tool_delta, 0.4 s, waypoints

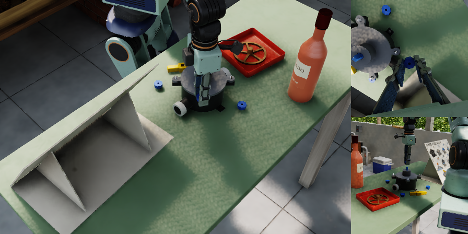R 68 855 797, 0 100 -1, 26 -1 -97, 25. Camera 992, 0 77 64, 100 0 0

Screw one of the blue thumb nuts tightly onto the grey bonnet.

R511484485500500407494
